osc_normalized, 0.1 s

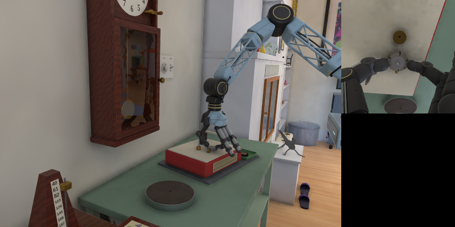R 647 201 844, 0 0 -100, -97 24 0, 35, tips 0 -31 158, 30 116 164, 0 27 160, -30 114 166. Camera 333 1314 1220, 42 -89 -19, -90 -43 2

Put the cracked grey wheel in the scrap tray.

[0.000, 0.000, 0.000, 0.000, 0.000, 0.000, 0.74, 0.000, 0.000, 0.000, 0.000, -0.013, 0.005, 0.000, -0.006, 0.000, 0.000, -0.007, 0.005]
